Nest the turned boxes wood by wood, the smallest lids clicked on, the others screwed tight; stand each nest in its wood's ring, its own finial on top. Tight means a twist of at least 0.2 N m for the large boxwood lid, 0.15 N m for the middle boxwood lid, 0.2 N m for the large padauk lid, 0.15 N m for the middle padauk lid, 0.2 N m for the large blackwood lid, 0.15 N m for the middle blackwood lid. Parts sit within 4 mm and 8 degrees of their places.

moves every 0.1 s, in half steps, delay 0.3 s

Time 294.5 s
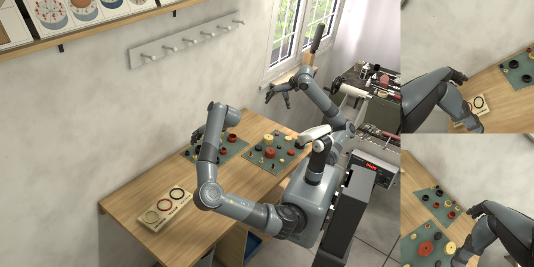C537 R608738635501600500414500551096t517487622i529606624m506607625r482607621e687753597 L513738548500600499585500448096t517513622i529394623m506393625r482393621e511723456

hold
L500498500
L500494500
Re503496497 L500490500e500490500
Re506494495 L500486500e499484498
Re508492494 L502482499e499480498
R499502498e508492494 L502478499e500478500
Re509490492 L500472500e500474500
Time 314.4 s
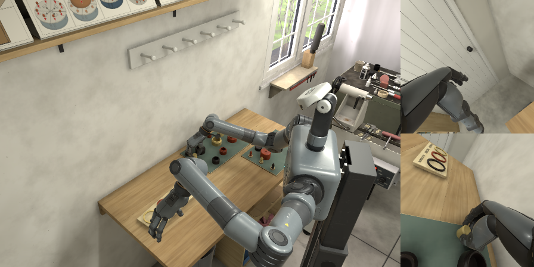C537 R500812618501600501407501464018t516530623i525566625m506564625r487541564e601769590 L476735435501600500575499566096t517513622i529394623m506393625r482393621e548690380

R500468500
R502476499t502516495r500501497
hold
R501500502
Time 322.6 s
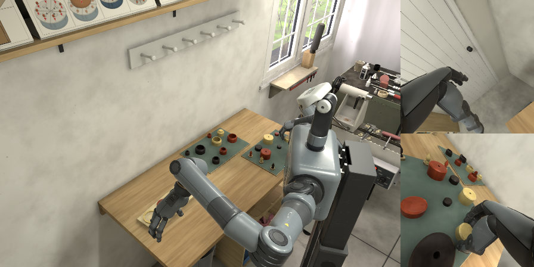C537 R641813662500600501402500522043t517517624i526576625m506577625r487540567e666761571 L476735435501600500575499566096t517513622i529394623m506393625r482393621e548690380

Rt500501500i500499500m500499500
Rt501515497i500494499m500494498r500500499
Rt502529492i499487497m500488495r500500497
Rt504538487i499482495m500483493
Rr500500497
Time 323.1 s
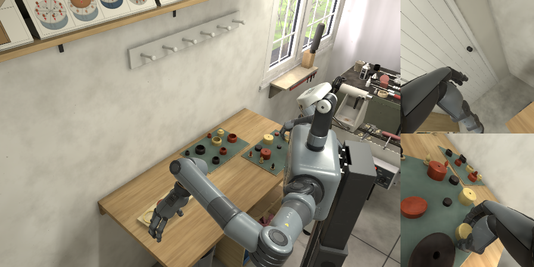C537 R641813662500600501402500522038t517518624i526572625m506572625r487540567e666761571 L476735435501600500575499566096t517513622i529394623m506393625r482393621e548690380

R500500500t504537487i498479494m500480493r500500497
Rr500500497
Rr500500497
R500496500
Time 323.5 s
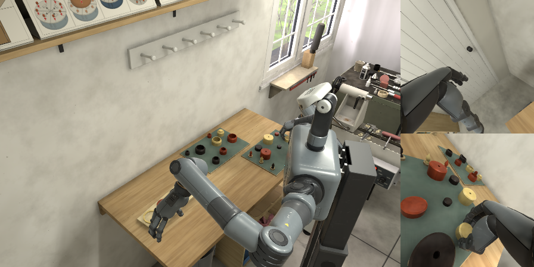C537 R641813662500600501402500522034t517522624i526572625m506572624r487540563e666761571 L476735435501600500575499566096t517513622i529394623m506393625r482393621e548690380

R500472500t504538486i498480494m500481493r500501497
R494446502500498500500
R459438507499492498500
R419444512499484498500r500501499
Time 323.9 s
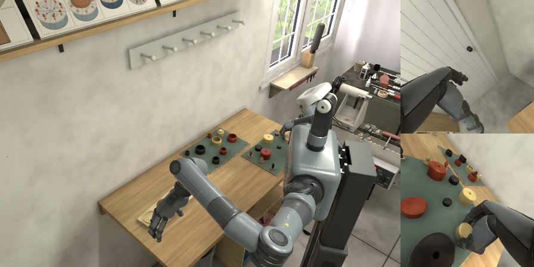C537 R641812662500600501402500522034t517521624i526571625m506571625r487541560e666761571 L476735436501600500575499566096t517513622i529394623m506393625r482393621e548690380

R390464517500480500500
R379488519500480500500
R376498519498480501500
R376500519498480501500
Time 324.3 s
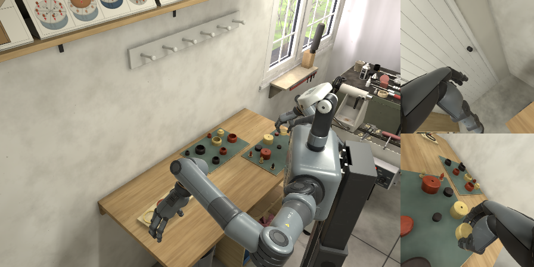C537 R625800664501600501401501512034t516521624i526571625m506571625r487542557e665759577 L476735435501600500575499566096t517513622i529394623m506393625r482393621e548690380

R376498519501480502500
R376498516501480502500
R376500516500478500500
R375500517500478500500
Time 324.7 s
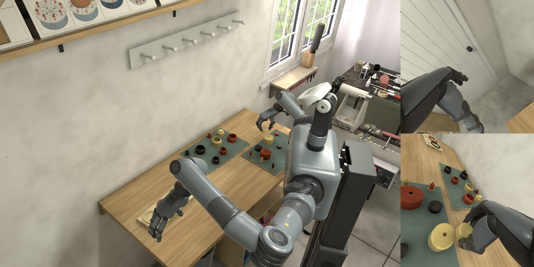C537 R601800667501600500400501498034t516521624i526571625m506571625r487542557e656759586 L476735436501600500575499566096t517513622i529394623m506393625r482393621e548690380

R375500517501480502500
R375498517501480502500
R375498517503480500500
R378496515503480500500
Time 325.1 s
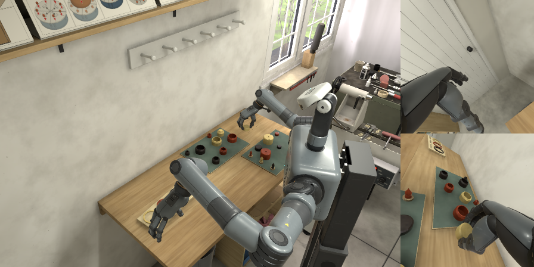C537 R574800671501600500402501482034t516521624i526571625m506571625r487542557e639757599 L476735435501600500575499566096t517513622i529394623m506393625r482393621e548690380

R402494510501484502500
R431492507501488502500
R463494505
R486494501501498502500
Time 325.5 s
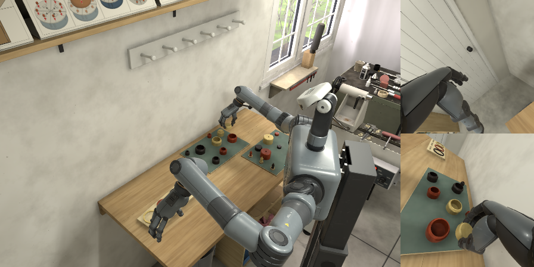C537 R547799674501600501405501468034t516521624i526571625m506571625r487542557e615750608 L476735436501600500575499566096t517513622i529394623m506393625r482393621e548690380

hold
Rt506537486r500501499
hold
hold
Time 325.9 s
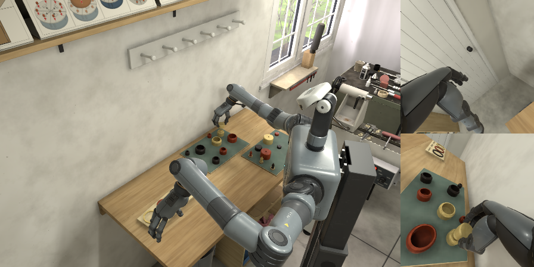C537 R540798675501600501407501464034t516521624i526571625m506571625r487542557e604745610 L476735435501600500575499566096t517513622i529394623m506393625r482393621e548690380

R499516498
R500530497
R500532497
R499526498502500499500
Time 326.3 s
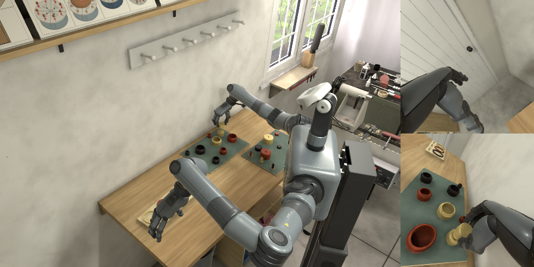C537 R540799675500600501407501464034t518521624i526572625m506571625r486543556e604746610 L476735435501600500575499566096t517513622i529394623m506393625r482393621e548690380

R500520500
R500514500
R500512500
R500510500
